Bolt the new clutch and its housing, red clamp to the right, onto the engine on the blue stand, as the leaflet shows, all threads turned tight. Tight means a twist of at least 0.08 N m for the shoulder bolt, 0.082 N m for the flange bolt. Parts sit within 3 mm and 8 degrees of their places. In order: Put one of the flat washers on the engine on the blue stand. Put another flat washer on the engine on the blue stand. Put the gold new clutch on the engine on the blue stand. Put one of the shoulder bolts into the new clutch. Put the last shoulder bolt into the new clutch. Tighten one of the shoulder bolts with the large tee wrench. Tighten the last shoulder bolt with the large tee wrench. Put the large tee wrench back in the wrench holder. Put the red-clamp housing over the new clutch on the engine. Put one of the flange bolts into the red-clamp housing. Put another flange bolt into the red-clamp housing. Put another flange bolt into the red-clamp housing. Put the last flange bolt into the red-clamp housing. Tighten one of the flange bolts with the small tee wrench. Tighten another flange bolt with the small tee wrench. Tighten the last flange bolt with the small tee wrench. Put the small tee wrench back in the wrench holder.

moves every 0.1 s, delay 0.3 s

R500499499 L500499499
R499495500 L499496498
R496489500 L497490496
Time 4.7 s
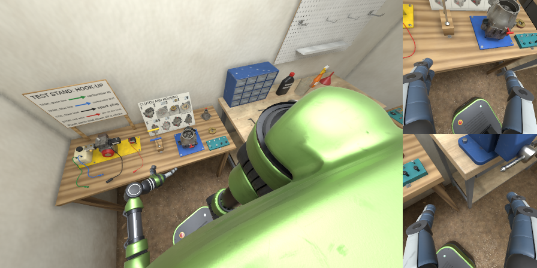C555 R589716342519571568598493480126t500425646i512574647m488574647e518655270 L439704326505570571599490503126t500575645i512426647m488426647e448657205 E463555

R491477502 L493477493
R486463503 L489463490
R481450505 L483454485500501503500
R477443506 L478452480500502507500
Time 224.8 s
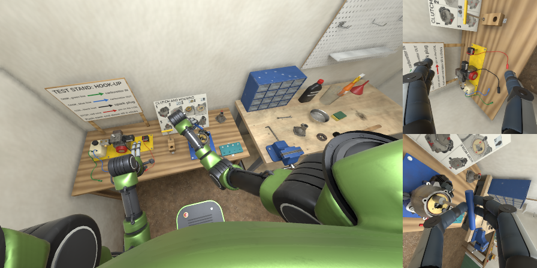C558 R488682383553562557540422548008t500488644i512513646m488513646e522645291 L416671323479564573518576438126t500575645i512426647m488426647e447654216 E488558

Rt500497500i500503500m500503500
Rt500496500i500503500m500503500
Ri500503500
Rt500497500
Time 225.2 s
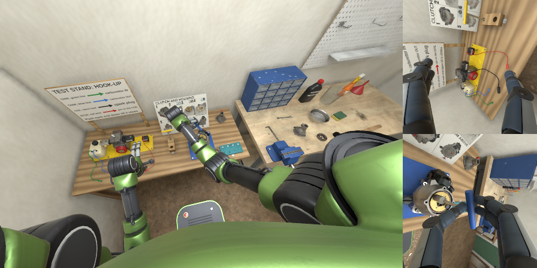C558 R489682383563563546549422539012t500486645i512515647m488516647e517641297 L416671323479564574518576438126t500575645i512426647m488426647e447654216 E488558

Rt500497500m500501500
hold
hold
Rt500499501m500501500
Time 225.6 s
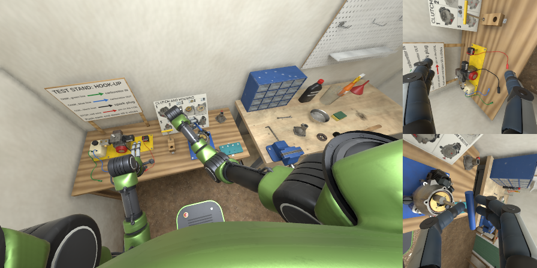C558 R489682383563563546549422539020t500481645i512518647m488518647e517641297 L416671323479564573518576438126t500575645i512426647m488426647e447654216 E488558

hold
R499497498
R497494497501499500500
R496486494501496500500
R496480492501490499500
R498477490502478499500
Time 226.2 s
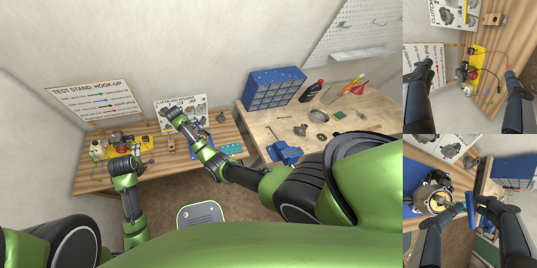C558 R489681383563563546549422539022t500480646i512519647m488519647e517641297 L416671323479564573518576438126t500575645i512426647m488426647e447654216 E488558

R501480488502464499500
R507487487502448500500
R511493486501437500500
R514497488501431500500
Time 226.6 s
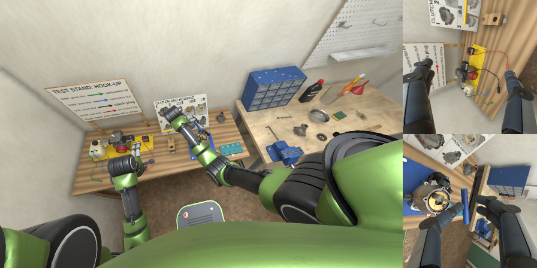C558 R487675380551562560539421547022t500480646i512519647m488519647e521645291 L416671323479564573518576438126t500575645i512426647m488426647e448654215 E488558

R515499490502429500500
R516499493502429500500
R515500496502430500500
R515499499501430500500
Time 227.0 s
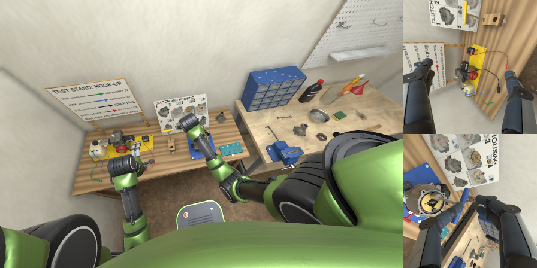C558 R489673378503561579503421561022t500480646i512519647m488519647e533652280 L416671323479564574518577438126t500575645i512426647m488426647e447654216 E488558

R514500502501430501500
R514499505501430501500
R513499508501429501500
R512498511501428500500
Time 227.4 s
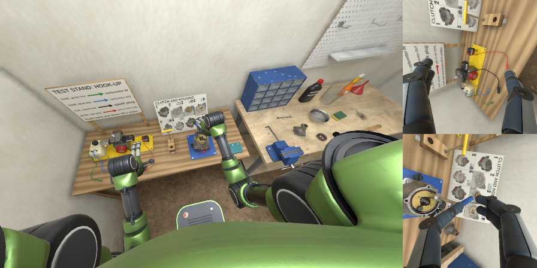C558 R492673377444560557458420543022t500480646i512519647m488519647e543654274 L416671323479564574518576438126t500575645i512426647m488426647e447654216 E488558

R509498512500428500500
R506497511500436500500
R503497509500449500500
R502498504500467500500
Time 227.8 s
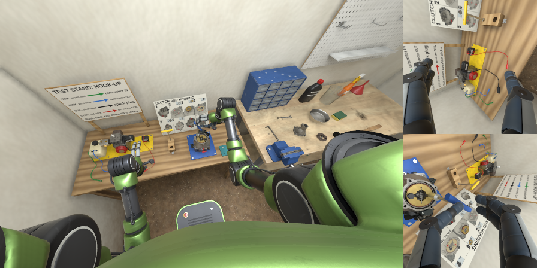C558 R495673378419559497441419497022t500480646i512519647m488519647e543649293 L416671323479564573518576438126t500575645i512426647m488426647e447654216 E488558

hold
R501499498
hold
hold
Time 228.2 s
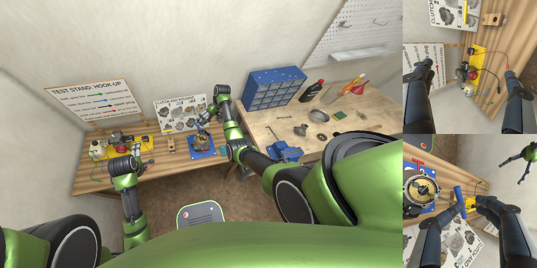C558 R497673380434558452453419466022t500480646i512519647m488519647e540635315 L416671322479564573518576438126t500575645i512426647m488426647e447654215 E488558

hold
hold
hold
hold
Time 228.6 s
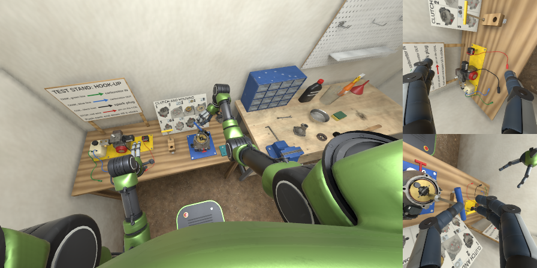C558 R497673380435559452453419466022t500480646i512519647m488519647e539635316 L416671323479564574518577438126t500575645i512426647m488426647e447654216 E488558

R500499499
hold
hold
hold
R499506499501499500500
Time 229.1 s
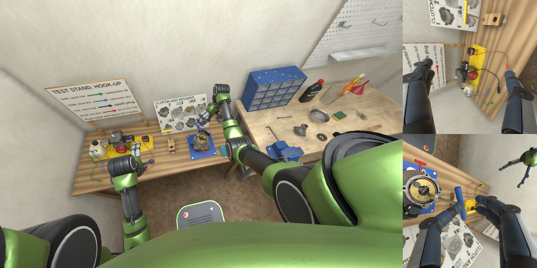C558 R497673380435559452452419466022t500480646i512519647m488519647e540635316 L416671323479564573518576438126t500575645i512426647m488426647e447654215 E488558

R498513498501497500500
R497519496
R495520495500497500500t500505500i500496500m500495500
R494517494t500506500i500495500m500494500
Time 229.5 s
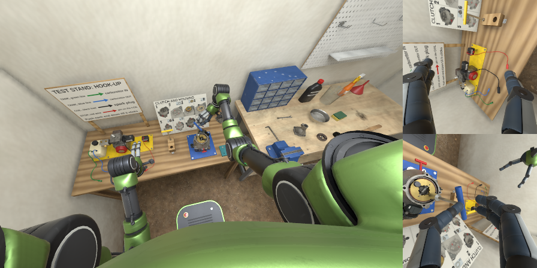C558 R497675380435559452453419465022t500480646i512519647m488519647e539635316 L416671323479564573518576438126t500575645i512426647m488426647e447654215 E488558

R494512494t500506500i500495500m500494500
Rt500506500i500495500m500494500
R498502497t500506500i500495500m500494500
Rt500506497i500495498m500494497
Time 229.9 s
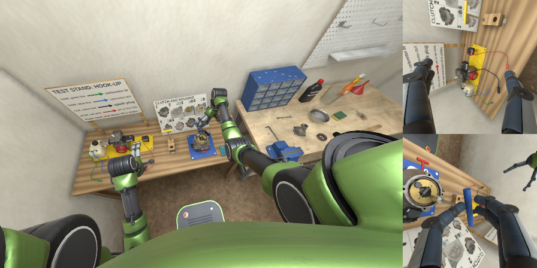C558 R495680379436559450454419464014t500484646i512515647m488515647e539635316 L416671323479564573518576438126t500575645i512426647m488426647e447654215 E488558

R500501498500503500500t500515492i500487494m500486493
R500501497500514500500t500524486i500479490m500478489
R499501495500528500500t500526485i500478490m500477489
R498501492500545500500
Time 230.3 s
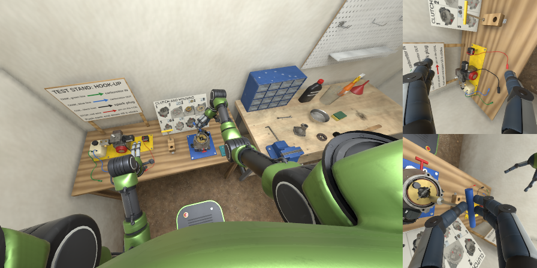C558 R494681379436559450454419463009t500487646i512514647m488514647e538635315 L416671323479564574518576438126t500575645i512426647m488426647e447654216 E488558

R496501490500558500500t500524486i500478490m500477489
R494501489500567500500
R492501491500570500500
R491501494500571501500
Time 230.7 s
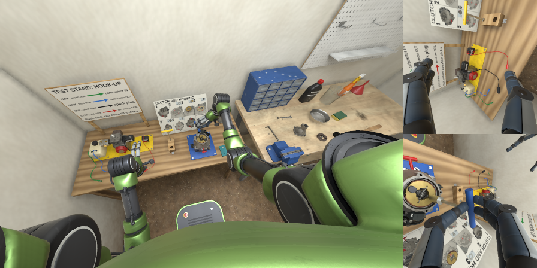C558 R493682378421559482442419486007t500489644i512513646m488513647e542645301 L416671323479564573518576438126t500575645i512426647m488426647e447654215 E488558

R490501497500571501500
R491501499500571501500
R491501500499571501500
R492501502500571501500
